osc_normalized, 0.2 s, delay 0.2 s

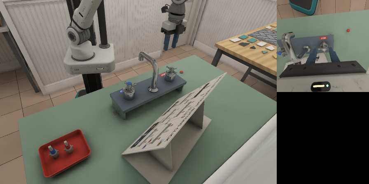R 429 484 1070, 0 -1 -100, -42 91 -1, 42. Camera 1096 201 1414, -72 15 -68, 16 99 5

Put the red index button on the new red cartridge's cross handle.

[-0.146, 0.211, -0.156, 0.000, 0.000, 0.000, 0.23]
